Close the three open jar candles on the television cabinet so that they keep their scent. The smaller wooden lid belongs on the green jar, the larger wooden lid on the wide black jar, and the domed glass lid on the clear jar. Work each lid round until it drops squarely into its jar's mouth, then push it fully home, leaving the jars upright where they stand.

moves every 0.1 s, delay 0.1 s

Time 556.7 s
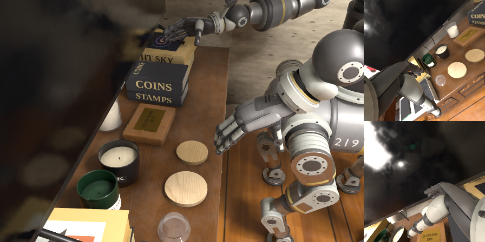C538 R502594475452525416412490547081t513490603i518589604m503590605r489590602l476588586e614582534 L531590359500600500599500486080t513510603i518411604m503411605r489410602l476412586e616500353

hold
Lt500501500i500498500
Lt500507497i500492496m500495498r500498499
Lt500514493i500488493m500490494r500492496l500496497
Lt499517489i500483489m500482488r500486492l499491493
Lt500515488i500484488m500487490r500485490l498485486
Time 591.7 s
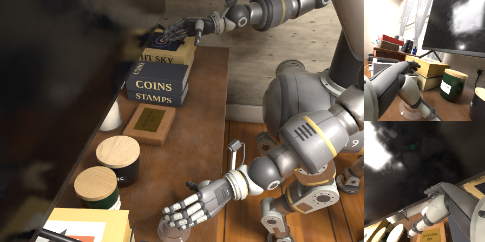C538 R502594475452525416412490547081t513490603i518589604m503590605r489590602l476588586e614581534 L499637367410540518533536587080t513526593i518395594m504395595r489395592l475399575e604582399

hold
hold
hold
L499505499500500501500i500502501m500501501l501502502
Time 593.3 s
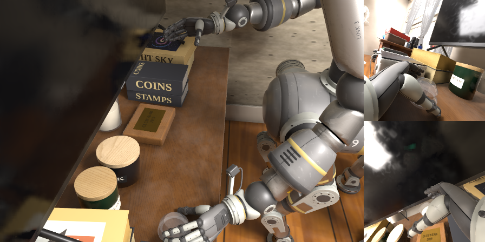C538 R502594475452525416412490547081t513490603i518589604m503590605r489590602l476588586e614581534 L498649361408535516529535589080t513510603i518410604m504411605r490411602l476413586e593586395

Li500501500m499500500l501500500
Lm500499500l500501500
Li500499500
Lt500498501i500502501m500501500l500501501
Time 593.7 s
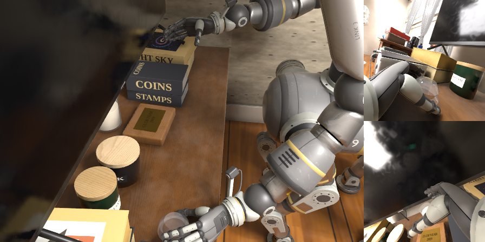C538 R502594475452525416412490547081t513490603i518589604m503590605r489590602l476588586e614581534 L498650361408535516529535589080t513509604i518412604m503412605r490411602l477414587e591587394

Lt500492501i500508501m500504500r500504500l500502501
Lt500489501i500510501m500508500r500508500l500504502
Lt500487500i500511500m500510500r500510500l500507503
Lt500489500i500510500m500511500r500511500l500508503
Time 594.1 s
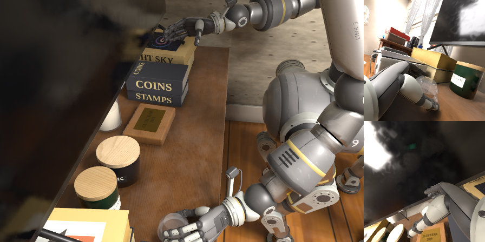C538 R502594475452525416412490547081t513490603i518589604m503590605r489590602l476588586e614581534 L498650361408535516529535589069t513501605i518421606m504417605r490417602l477418589e592587394

Lt500490500i500510500m500511500r500511500l500509502
Lt500489500i500511500m500499500r500511500l500509501
Lt499488500i500499500m500498500r500511500l500510501
Lt499490500i500502500m500502500r500503500l500501500
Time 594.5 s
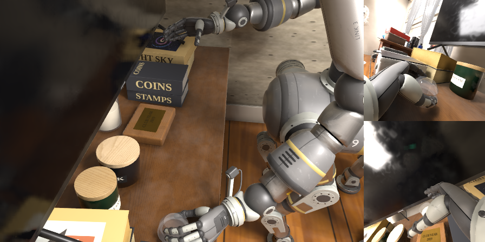C538 R502594475452525416412490547081t513490603i518589604m503590605r489590602l476588586e614581534 L498650361408535516529535589053t514492605i518429606m504423605r490430602l477429591e592587394

Lt500480497i500509499m500507499r500502500
Lt501470493i499518498m500511499
Lt501470492m500510499r500505499l500501500
Lt501470492i499518498m500511499l500503500
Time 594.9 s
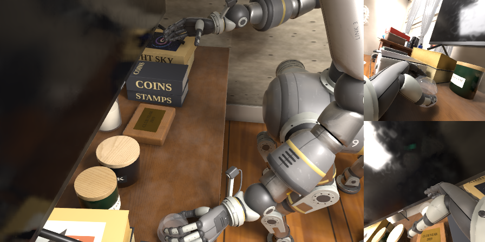C538 R502594475452525416412490547081t513490603i518589604m503590605r489590602l476588586e614581534 L498650361408535516529535589050t514489605i518429606m504423605r489431602l477429592e592587394

hold
hold
L499488501r501505500l500499500
L497476502501501500500
L493469509500506500500
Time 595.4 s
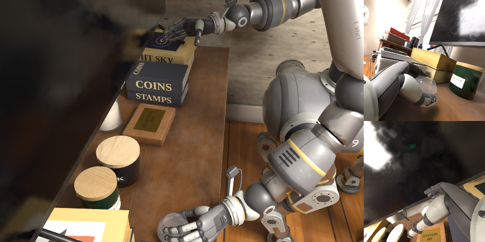C538 R502594475452525416412490547081t513490603i518589604m503590605r489590602l476588586e614581534 L498648361408535516529535589050t514489605i518429606m503424605r489432602l477431591e593586395

L489469517500511500500t500470492l500501500
L485470523500516500500
L484471527500518500500
L484476532500519500500
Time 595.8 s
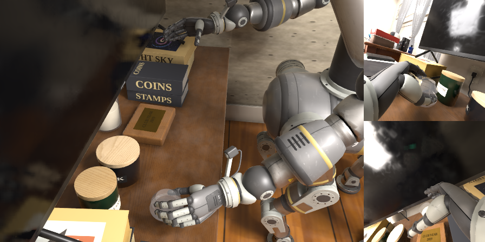C538 R502594475452525416412490547081t513490603i518589604m503590605r489590602l476588586e614581534 L493635368411535530542534584050t514489605i518429606m503424605r489432602l477431591e600581390

L485482535500519500500
L486487537500519500500
L487490539500519501500
L486492541500518501500
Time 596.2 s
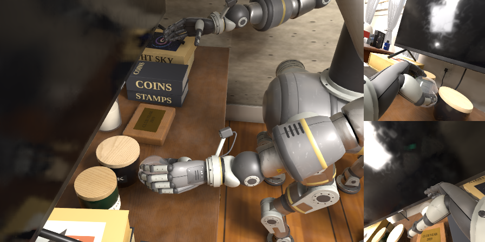C538 R502594475452525416412490547081t513490603i518589604m503590605r489590602l476588586e614581534 L487626384424536554564534568050t514489605i518429606m503424605r489432602l477431591e599576377

L485494542500518500500
L482495543500516499500
L478495544500513500500
L475497544500510500500t499470492r502505499
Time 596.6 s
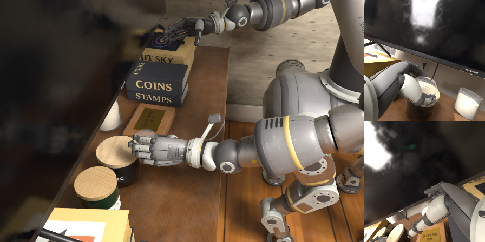C538 R502594475452525416412490547081t513490603i518589604m503590605r489590602l476588586e614581534 L481623404441535572580534549050t514489605i518429606m503424605r489432602l477431591e589576369

L473499541500507500500
L472499540500504500500
L472499540500503500500
L472499540
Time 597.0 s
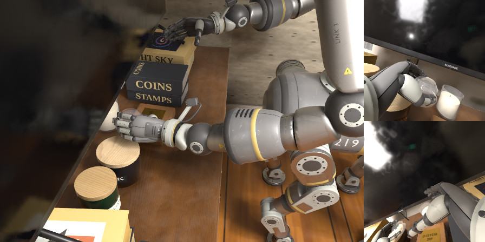C538 R502594475452525416412490547081t513490603i518589604m503590605r489590602l476588586e614581534 L469622423449535579585535540050t514489605i518429606m503424605r490432602l477431591e576583373

L472500539500502500500
L472500539499503500500
L472500537
L476500533500501500500
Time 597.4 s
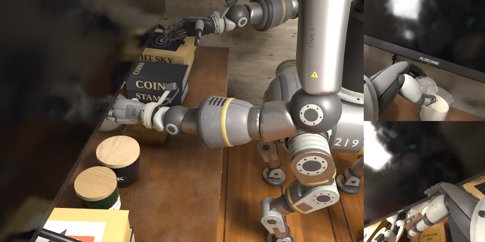C538 R502594475452525416412490547081t513490603i518589604m503590605r489590602l476588586e614581534 L457622441452535580586535536050t514489605i518429606m503424605r490432602l477431591e564590384

L480500528
L483500522
L487500518
L493500511
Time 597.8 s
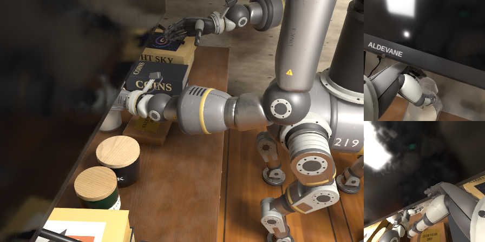C538 R502594475452525416412490547081t513490603i518589604m503590605r489590602l476588586e614581534 L447622453453535581587535535050t514489605i518429606m503424605r490432602l477431591e555593394

hold
hold
hold
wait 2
L500500499
